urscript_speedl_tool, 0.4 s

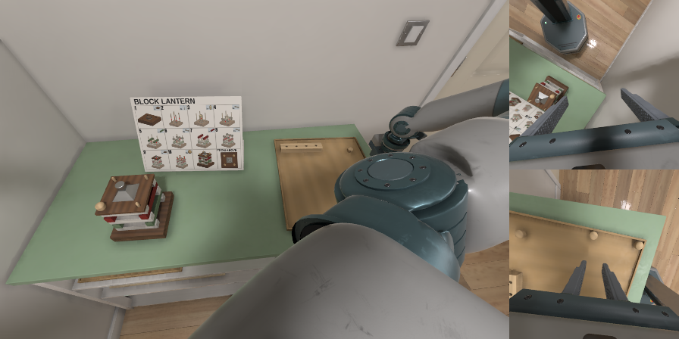R 416 617 461, 0 100 0, 10 0 -100, 38. L -567 245 69, 0 100 0, -70 0 -72, 128. Base. Head -46 50. Camera 1486, 0 77 64, 100 0 0

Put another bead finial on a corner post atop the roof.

speedl(in_tool([0.109, -0.017, 0.029, 0.00, 0.00, 0.00]), a=5) # right
rq_move(179) # right
speedl(in_tool([0.000, -0.001, 0.000, 0.00, 0.00, 0.00]), a=5) # left
rq_move(0) # left
set_base([0.000, 0.000, 0.000])
set_head([0.00, 0.00])
